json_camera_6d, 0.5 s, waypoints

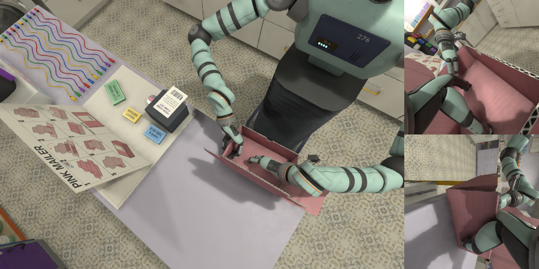R 93 67 727, -30 80 52, 83 49 -27, 10, tips 13 27 104, 18 50 104, 3 50 104. L 219 115 713, 6 32 95, 85 48 -22, 81, tips 13 7 102, 18 -89 104, 4 -90 105. Base. Camera 1591, -9 -33 -94
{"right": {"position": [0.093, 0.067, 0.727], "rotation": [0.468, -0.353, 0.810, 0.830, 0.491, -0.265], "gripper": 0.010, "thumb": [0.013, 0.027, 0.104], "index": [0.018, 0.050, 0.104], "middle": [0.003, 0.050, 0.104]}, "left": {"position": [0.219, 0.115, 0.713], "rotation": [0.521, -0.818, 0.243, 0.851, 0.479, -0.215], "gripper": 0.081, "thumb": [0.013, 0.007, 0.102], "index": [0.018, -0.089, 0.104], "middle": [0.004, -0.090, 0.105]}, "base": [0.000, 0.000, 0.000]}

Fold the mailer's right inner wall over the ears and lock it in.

{"right": {"position": [0.092, 0.071, 0.740], "rotation": [0.396, -0.377, 0.837, 0.840, 0.517, -0.165], "gripper": 0.000, "thumb": [0.014, 0.044, 0.097], "index": [0.017, 0.042, 0.101], "middle": [0.003, 0.047, 0.102]}, "left": {"position": [0.220, 0.117, 0.720], "rotation": [0.527, -0.817, 0.235, 0.846, 0.478, -0.237], "gripper": 0.069, "thumb": [0.011, 0.006, 0.102], "index": [0.018, -0.089, 0.104], "middle": [0.006, -0.083, 0.107]}, "base": [0.000, 0.000, 0.000]}
